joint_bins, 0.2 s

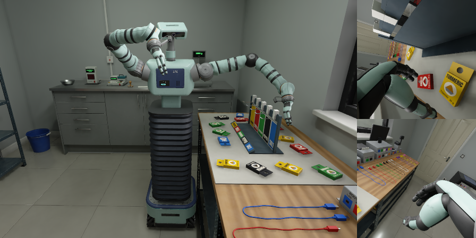R joints 123 45 -89 80 -103 69 -127, 566 12 431, 2 34 -94, 100 0 2, 34, tips 12 16 104, 18 63 105, 3 63 105. L joints 30 110 -78 72 0 40 45, 334 711 123, 19 34 -92, -86 51 1, 71, tips 13 3 105, 18 -80 105, 3 -81 105. Torso joints 301. Base. Camera 1501 96 538, -94 -3 -33, -3 100 0

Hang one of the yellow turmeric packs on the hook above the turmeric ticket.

128 128 128 128 128 128 128 109 128 128 128 128 128 128 128 128 128 119 113 129 127 177 98 105 224 128 128 128 128 128 128 128 128 128 128 128 128 128
